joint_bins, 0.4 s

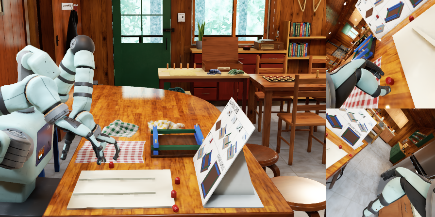R joints 76 136 -45 119 138 -83 49, 360 -441 1242, 0 0 -100, 98 -17 0, 81, tips 13 -10 103, 18 89 104, 3 90 105. L joints 159 28 -125 142 107 -65 176, 347 88 1036, 4 1 -100, -87 -50 -4, 30, tips 12 -18 104, 17 -61 105, 3 -61 105. Torso joints 259. Base. Camera 595 -1439 1626, -3 97 -24, 100 3 0

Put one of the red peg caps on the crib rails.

128 128 128 128 128 128 128 255 128 128 128 128 128 128 128 128 128 129 126 128 128 128 130 129 97 128 128 128 128 128 128 128 128 128 128 128 128 128
